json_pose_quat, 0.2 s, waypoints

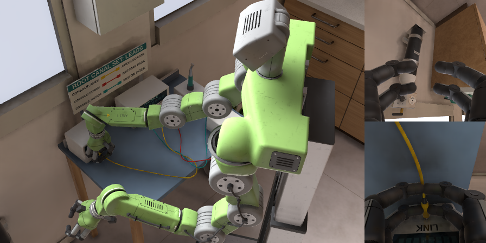R 642 -126 31, 3 -2 -100, 49 87 0, 0, tips 19 -6 129, 18 4 128, -18 9 131, -18 -10 131. L 584 251 141, 67 7 -74, -20 97 -9, 24, tips 18 20 130, 18 -20 131, -18 -20 131, -18 20 131. Base. Camera 46 892 1445, 16 -67 -73, -97 -24 0
{"right": {"position": [0.642, -0.126, 0.031], "rotation": [0.015, 0.254, 0.967, -0.005], "gripper": 0.000, "thumb": [0.019, -0.006, 0.129], "index": [0.018, 0.004, 0.128], "middle": [-0.018, 0.009, 0.131], "ring": [-0.018, -0.010, 0.131]}, "left": {"position": [0.584, 0.251, 0.141], "rotation": [0.359, -0.113, 0.927, -0.007], "gripper": 0.024, "thumb": [0.018, 0.020, 0.130], "index": [0.018, -0.020, 0.131], "middle": [-0.018, -0.020, 0.131], "ring": [-0.018, 0.020, 0.131]}, "base": [0.000, 0.000, 0.000]}

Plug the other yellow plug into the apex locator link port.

{"right": {"position": [0.649, -0.130, 0.032], "rotation": [0.013, 0.248, 0.969, -0.003], "thumb": [0.019, 0.007, 0.119], "index": [0.018, -0.017, 0.112], "middle": [-0.018, -0.017, 0.111], "ring": [-0.018, 0.018, 0.111]}, "left": {"index": [0.018, -0.019, 0.131], "middle": [-0.018, -0.021, 0.131]}}
